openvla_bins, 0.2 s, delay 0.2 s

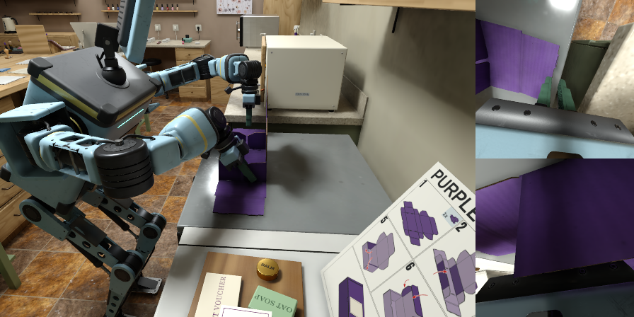R 43 55 886, 58 75 33, 11 -48 87, 2. L 46 -148 1210, 0 92 39, 8 -39 92, 14. Base. Camera 491, 0 -88 -48

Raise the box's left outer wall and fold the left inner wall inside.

128 128 128 128 128 128 1 128 141 135 133 128 128 33 128 128 128
